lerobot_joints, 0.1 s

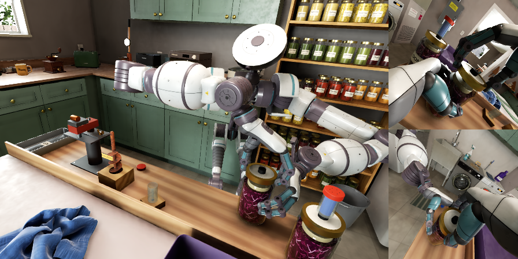R joints -37 135 84 107 107 -56 -5, 715 -37 180, -1 0 -100, 41 91 0, 81, tips 20 5 153, 30 106 154, 6 107 154. L joints 104 52 -82 125 12 -33 145, 717 -36 96, 15 -94 -32, -99 -16 0, 86, tips 19 -5 153, 29 -112 155, 5 -112 155. Torso joints 285. Camera 1233 -229 532, -91 -4 -41, -7 100 7
{"right_j1.pos": -37.3, "right_j2.pos": 135.2, "right_j3.pos": 84.4, "right_j4.pos": 106.7, "right_j5.pos": 106.9, "right_j6.pos": -55.9, "right_j7.pos": -5.4, "right_grip.pos": 68, "right_thumb_x.pos": 19.6, "right_thumb_y.pos": 5.3, "right_thumb_z.pos": 153.2, "right_index_x.pos": 30.0, "right_index_y.pos": 106.0, "right_index_z.pos": 154.3, "right_middle_x.pos": 5.6, "right_middle_y.pos": 106.6, "right_middle_z.pos": 154.2, "left_j1.pos": 104.1, "left_j2.pos": 52.4, "left_j3.pos": -82.1, "left_j4.pos": 125.2, "left_j5.pos": 11.5, "left_j6.pos": -32.8, "left_j7.pos": 145.0, "left_grip.pos": 73, "left_thumb_x.pos": 19.3, "left_thumb_y.pos": -5.1, "left_thumb_z.pos": 153.2, "left_index_x.pos": 28.6, "left_index_y.pos": -111.6, "left_index_z.pos": 154.6, "left_middle_x.pos": 4.6, "left_middle_y.pos": -112.3, "left_middle_z.pos": 154.6, "t1.pos": 285.3}

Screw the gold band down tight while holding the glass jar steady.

{"right_j1.pos": -32.1, "right_j2.pos": 135.0, "right_j3.pos": 79.0, "right_j4.pos": 112.3, "right_j5.pos": 93.0, "right_j6.pos": -53.4, "right_j7.pos": 22.8, "right_grip.pos": 55, "right_thumb_x.pos": 23.0, "right_thumb_y.pos": 45.1, "right_thumb_z.pos": 148.2, "right_index_x.pos": 28.9, "right_index_y.pos": 79.3, "right_index_z.pos": 151.4, "right_middle_x.pos": 5.9, "right_middle_y.pos": 91.8, "right_middle_z.pos": 152.2, "left_j1.pos": 104.3, "left_j2.pos": 52.4, "left_j3.pos": -82.0, "left_j4.pos": 125.5, "left_j5.pos": 11.7, "left_j6.pos": -33.2, "left_j7.pos": 145.1, "left_grip.pos": 60, "left_thumb_x.pos": 28.0, "left_thumb_y.pos": -46.3, "left_thumb_z.pos": 149.1, "left_index_x.pos": 29.0, "left_index_y.pos": -85.2, "left_index_z.pos": 152.8, "left_middle_x.pos": 5.7, "left_middle_y.pos": -97.6, "left_middle_z.pos": 152.7, "t1.pos": 286.0}
